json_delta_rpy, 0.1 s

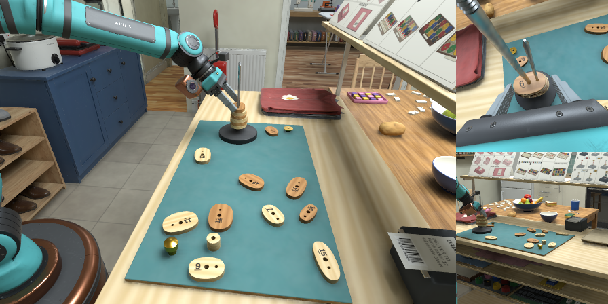R 784 275 132, 67 -13 -73, -20 -98 0, 78. Camera 717 -580 461, 5 85 -52, 100 -5 0

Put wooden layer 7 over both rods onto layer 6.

{"arm": {"position": {"x": -13.8, "y": -12.6, "z": 2.9}, "rotation": {"roll": 0.4, "pitch": 0.7, "yaw": -6.1}}}
